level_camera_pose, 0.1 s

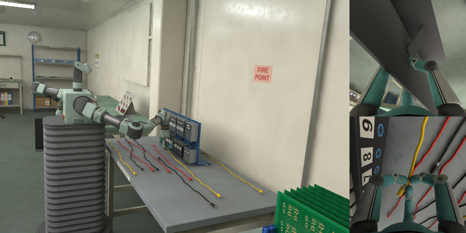R -25 595 1958, 11 99 2, -96 11 -24, 9, tips 0 -9 134, 10 6 133, -13 10 130. L -1014 599 2602, -12 97 23, 42 25 -87, 0, tips 0 7 146, 5 -6 146, -4 -6 145. Base. Camera 650, 1 18 98, 100 -6 0
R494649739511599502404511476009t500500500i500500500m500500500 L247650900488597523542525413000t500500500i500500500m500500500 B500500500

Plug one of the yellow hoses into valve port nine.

R493648736510600500401510496000t500506495i494496496m498498500 L247649900488597523542526413057t500463468i460527451m538526454
